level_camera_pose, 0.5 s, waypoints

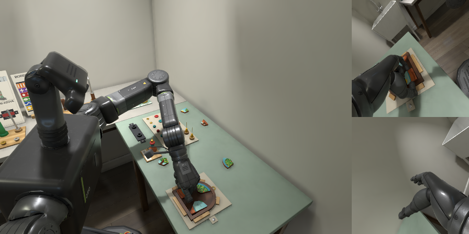R 114 420 121, 51 -9 85, 86 0 -52, 96, tips 15 -12 123, 21 106 124, 4 106 125, -13 107 122, -28 104 102. L 15 667 475, 0 100 0, -44 0 90, 22, tips 16 -21 106, 17 -72 108, 6 -45 63, -10 -43 56, -22 -42 51. Base. Camera 678, -1 56 83, 100 2 0
R529605280551491585586500448096t500500500i500500500m500500500r500500500l500500500 L504667369500600500456500590022t500500500i500500500m500500500r500500500l500500500 B500500500

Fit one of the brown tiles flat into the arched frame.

L504664369500600500456500590028t499504500i500497500r500501500
